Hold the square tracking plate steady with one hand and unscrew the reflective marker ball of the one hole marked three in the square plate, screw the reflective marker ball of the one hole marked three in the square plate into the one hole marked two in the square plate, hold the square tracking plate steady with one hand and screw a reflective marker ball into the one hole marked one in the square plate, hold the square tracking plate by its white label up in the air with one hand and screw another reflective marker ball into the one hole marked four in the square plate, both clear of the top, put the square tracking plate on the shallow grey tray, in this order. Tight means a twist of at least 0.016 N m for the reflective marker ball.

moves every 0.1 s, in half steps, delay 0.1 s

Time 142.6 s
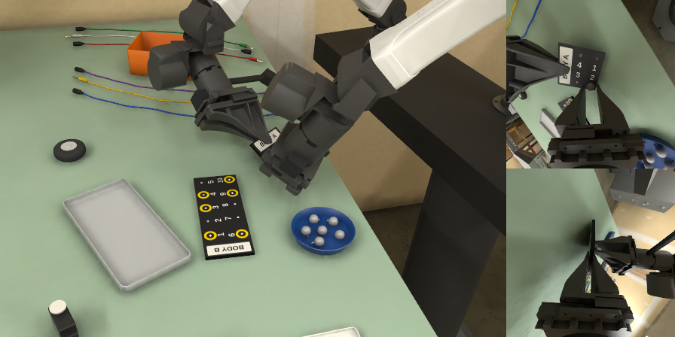C537 R514631447548545425528411464005 L520639435465588531587543475020

L504508504494524506500
L516518502474568518497
L520522498458610532500
L520524492446636540497
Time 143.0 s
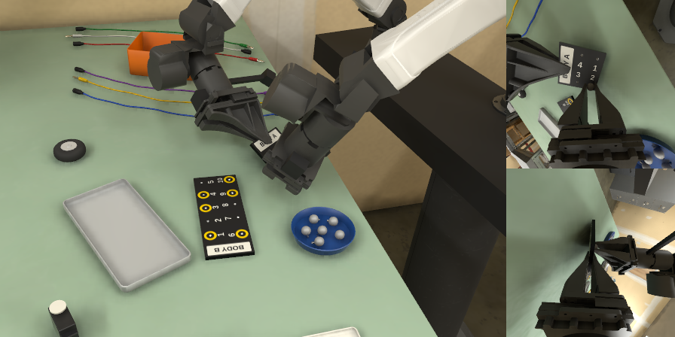C537 R514631447548545425528411464005 L520639435465588532579546460014

L516524488438654546500
L512522486434662550500
L506522484432666552500
L500518484430666554500
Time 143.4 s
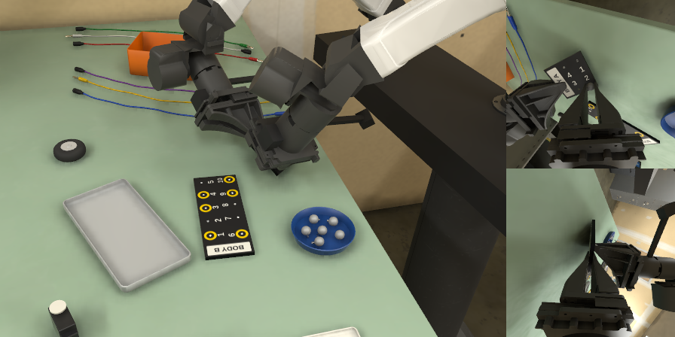C537 R514631447548545425528411464005 L520639435464588532523541412013

L496502484430666558500
L490486486428664562500
L482478490428664566500
L474474496428664568500
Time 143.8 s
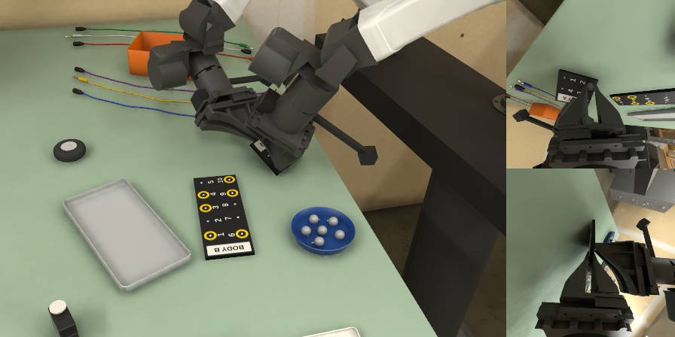C537 R514631447548545425528411464005 L520639434465588532449510415013

L470472498428664570500
L468470502430664570500
L468468506430664572500
L468468512430664572500
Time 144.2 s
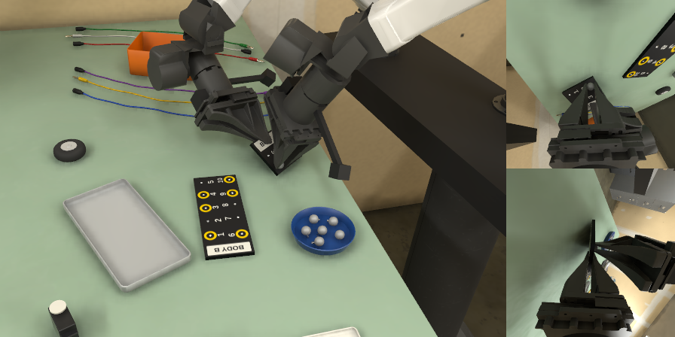C537 R514631447548545425528411464005 L520639434465588532408473473013

L472468514432660570500
L476468516438650566500
L484474508454618552500
L490478500470582538500
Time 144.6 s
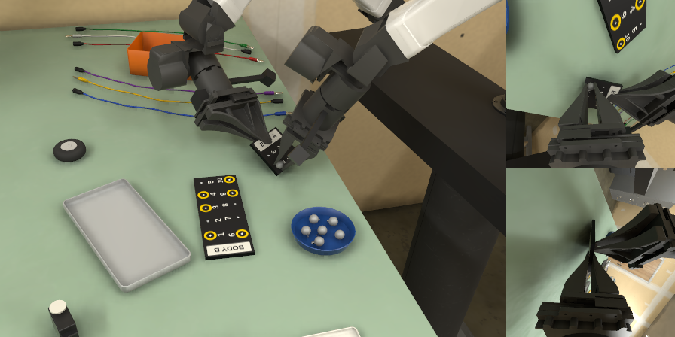C537 R514631447548545425528411464005 L520639434465588531422454543013

L492478498484550524500
hold
hold
L508498502516470486513
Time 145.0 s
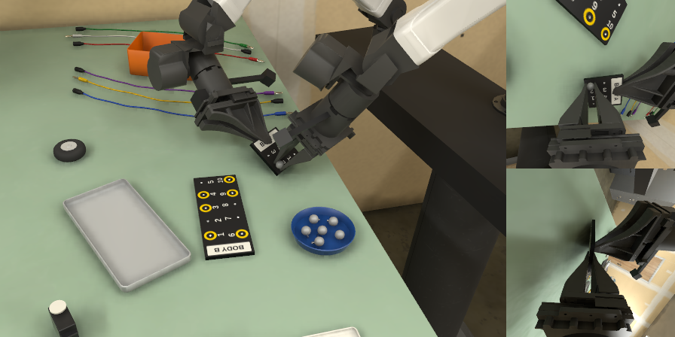C537 R514631447548545425528411464005 L519639434465588531435453560013

L520516502530424466500
L526518506544384450500
L524516508554358442500
L522516506558344436500
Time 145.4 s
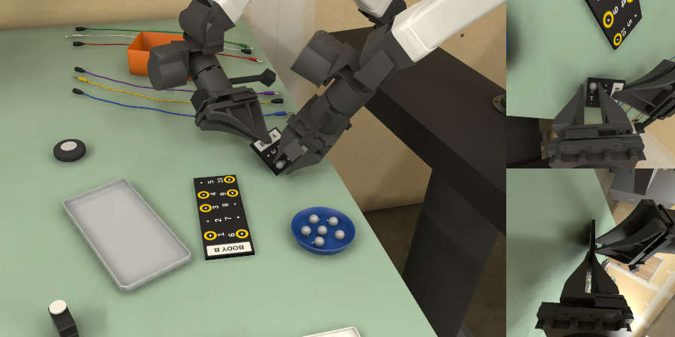C537 R514631447548545425528411464005 L520639434465588531414457527026

L526516502562336432500
L526514502564334432500
L524512504564332432500
L520510504564334432500
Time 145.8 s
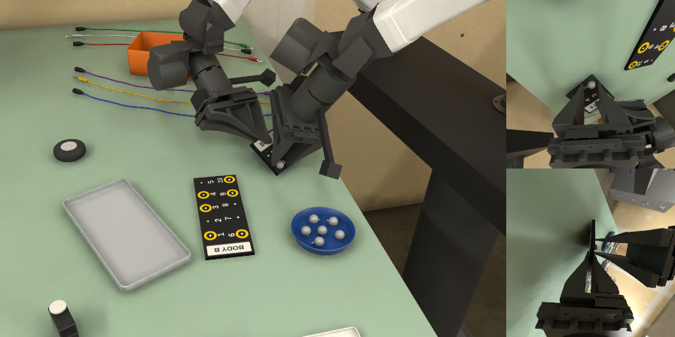C537 R514631447548545425528411464005 L520639434465588532413482453026

L514510510564334432500
L508508514566336434500
L504508516566338436500
L502510516568338436500
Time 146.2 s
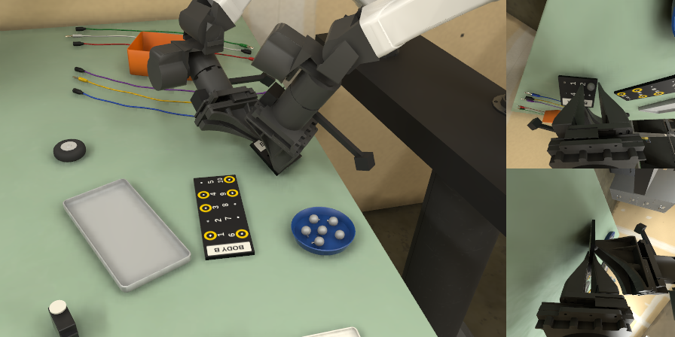C537 R514631447548545425528411464005 L520639434465588531467520408026

L496510516568338438500
L486490516572338442500
L480474514574340448500
L482470512572344448500
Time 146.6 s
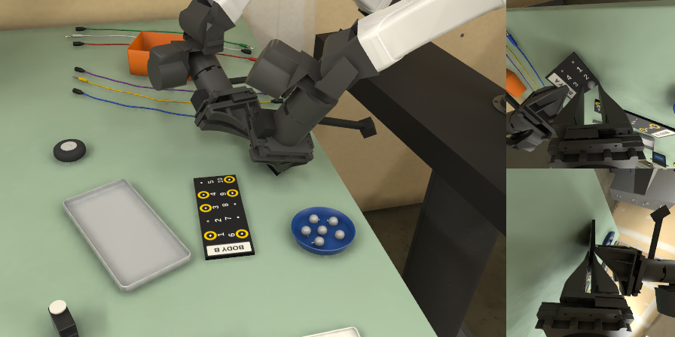C537 R514631447548545425528411464005 L520639434465588532541545421026

L480464508566354454497
L480462506552384466500
L488470504538418478497
L492484504524450486500
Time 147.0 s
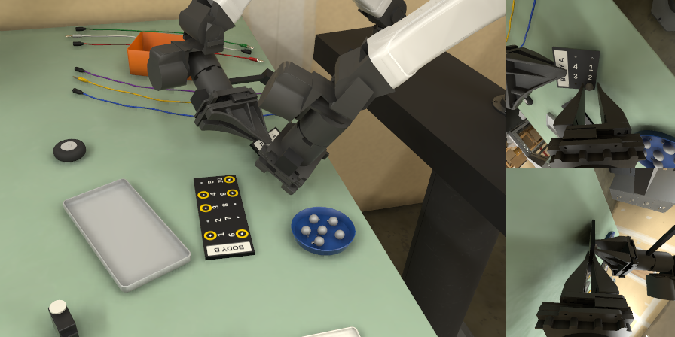C537 R514631447548545425528411464005 L520639435465588531584544469020

L496498502514476492497
L504506504498514502500
L514516504482552512497
L518520502468582522500
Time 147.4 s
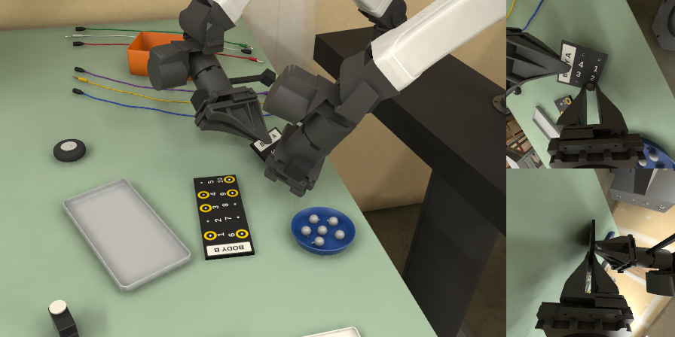C537 R514631447548545425528411464005 L520639435465588532586544473014

L518522496458604528497
L516522492454612532500
L512522492454610532500
L508520496462590526500
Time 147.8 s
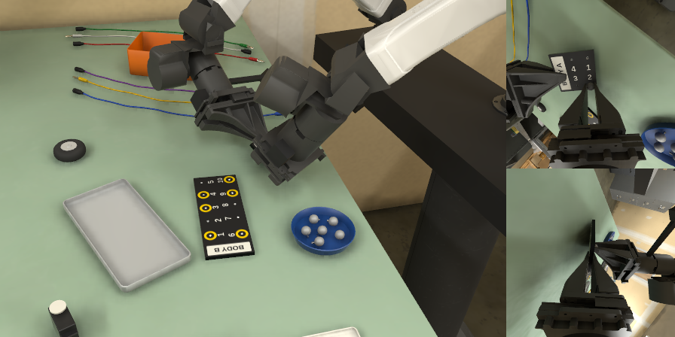C537 R514631447548545425528411464005 L520639435465588532557547433013

L504518500472566518500
hold
L504518502
hold
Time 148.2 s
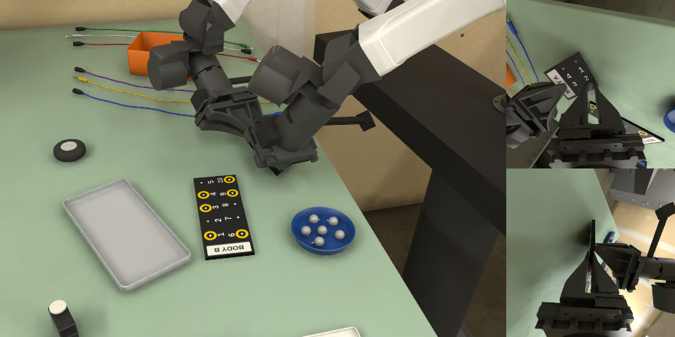C537 R514631447548545425528411464005 L520639435465588532534544417013

hold
L504518492478550512500
L504514486462588526500
L498492490456602538500
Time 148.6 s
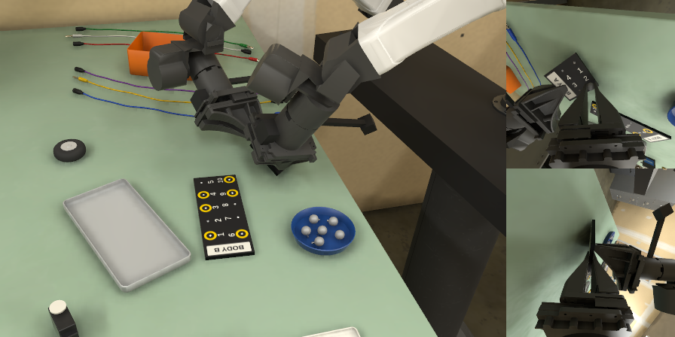C537 R514631447548545425528411464005 L520639435465588532521541411013

L492470496458594540500
L490464498468570532500
hold
hold
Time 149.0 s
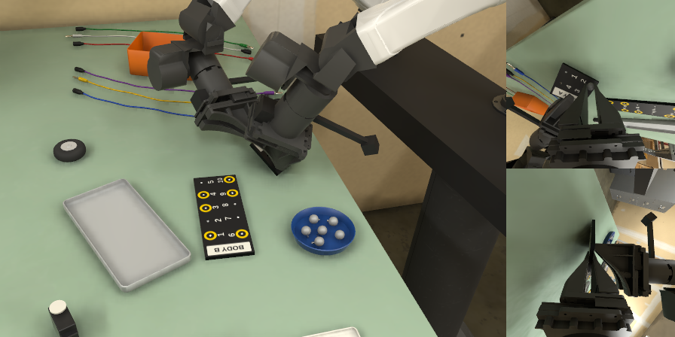C537 R514631447548545425528411464005 L520638435465588531482527405013

L488466494474558528500
L486468490460590538500
L488472494458600542500
L492476498462588538500
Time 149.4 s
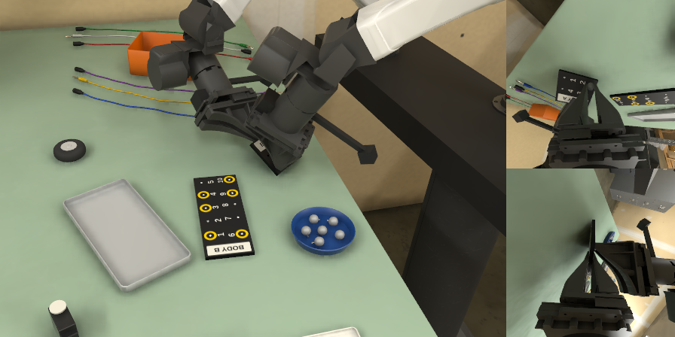C537 R514631447548545425528411464005 L520638434465588532454513412013

L494478500474560530500
hold
hold
L486476498476554528500
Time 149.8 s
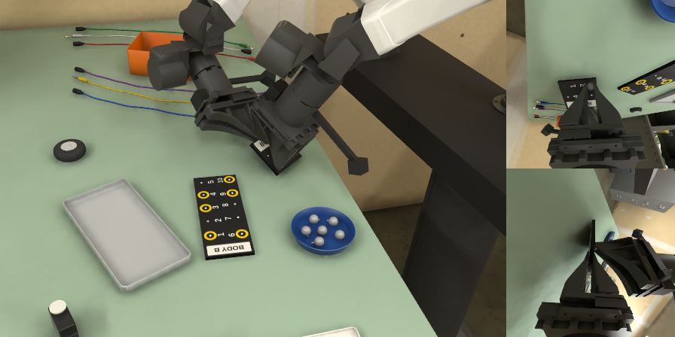C537 R514631447548545425528411464005 L520639434465588531433500425013

L480474496462588540500
L484476498458600544500
L490478500462590540500
L492478502472564530500
